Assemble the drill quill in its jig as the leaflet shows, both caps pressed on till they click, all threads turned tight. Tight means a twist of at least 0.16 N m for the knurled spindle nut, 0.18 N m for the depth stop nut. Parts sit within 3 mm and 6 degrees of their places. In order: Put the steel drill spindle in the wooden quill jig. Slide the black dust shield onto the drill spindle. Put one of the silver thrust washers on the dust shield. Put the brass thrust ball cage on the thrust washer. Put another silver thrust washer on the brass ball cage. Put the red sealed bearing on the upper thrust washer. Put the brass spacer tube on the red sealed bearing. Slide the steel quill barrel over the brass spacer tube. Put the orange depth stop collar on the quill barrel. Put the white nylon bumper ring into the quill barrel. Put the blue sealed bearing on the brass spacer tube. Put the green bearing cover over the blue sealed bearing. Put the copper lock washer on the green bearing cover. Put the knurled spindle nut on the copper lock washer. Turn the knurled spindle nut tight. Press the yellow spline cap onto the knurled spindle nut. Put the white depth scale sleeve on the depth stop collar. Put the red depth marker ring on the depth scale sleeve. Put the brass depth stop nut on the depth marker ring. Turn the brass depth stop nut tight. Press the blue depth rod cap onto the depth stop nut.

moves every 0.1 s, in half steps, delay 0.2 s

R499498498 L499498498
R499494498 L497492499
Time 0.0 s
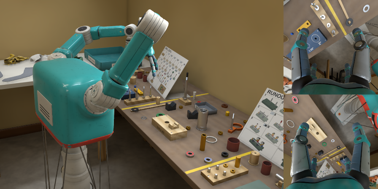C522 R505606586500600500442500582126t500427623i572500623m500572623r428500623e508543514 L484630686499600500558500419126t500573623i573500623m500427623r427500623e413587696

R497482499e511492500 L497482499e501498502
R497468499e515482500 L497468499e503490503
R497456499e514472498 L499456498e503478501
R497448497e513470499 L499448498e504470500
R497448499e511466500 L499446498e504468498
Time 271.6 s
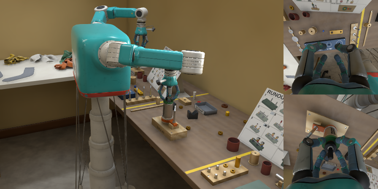C522 R537647600500600500499500600039t500474623i526500623m500526623r474500623e550579531 L499612740499600500590501456032t500523624i523500623m500477623r478500623e431563766

R497498499500554500500t500504500i495500500m500494500r505500500
R497498499500590500500t500504500i495500500m500494500r505500500
R499498498498606501500t500504500i495500500m500499500r503500500e500506500
R500498500499610503500t500505500i494500499r500500499
R498498501500612500500t500502499i495500498m500493497r505500498
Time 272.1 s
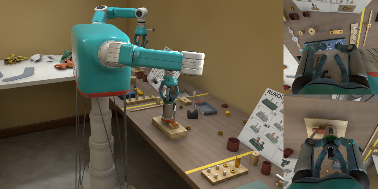C522 R537647600500600500536500593030t500478623i521500623m500521624r478500624e550580531 L499612740499600500590501456032t500523624i523500623m500477623r478500623e431563766

R498498501500612500500t500506497i489500495m500486494r511500495
R500498500500610500500t500507496i487500493m500484493r514500494e499506498
R499498498500612500500i488500494m500485494r513500495
R499496498500612500500
R497496499500610500500t500507497
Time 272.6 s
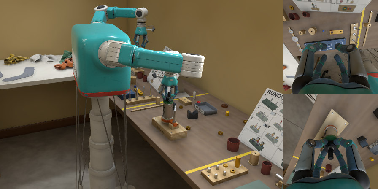C522 R538648600500600500596500528027t500480623i519500623m500520623r479500623e550582531 L499612740499600500590501456032t500523624i523500623m500477623r478500623e431563766

R497496499500612500500i487500494
R497496499501612502500t500508497r513500495e499502498
R497496499501610502500m500485493
R497496499498610501500t500509496i485500493m500484492r514500494
R497498499498612501500
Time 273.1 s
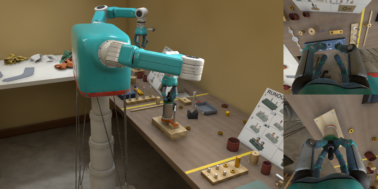C522 R538648600500600500574500432026t500480623i519500623m500520624r480500623e549584530 L499612740499600500590501455032t500523624i523500623m500477623r478500623e431563766

R497496499500612500500t500510495i483500492m500482492r516500493
R497496499500610500500m500482491r516500492
R497496499500610500500
R497496499500612500500
R497496499500612500500
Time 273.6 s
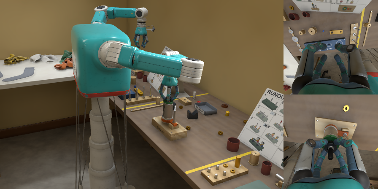C522 R538648600500600500471500404026t500481623i519500623m500520623r480500623e549587530 L499612740499600500590501456032t500523624i523500623m500477623r478500623e431563766

R497496499501612502500e497508499
R498496501501612502500
R498496501498610501500
R498496501498610501500
R498496501500612500500
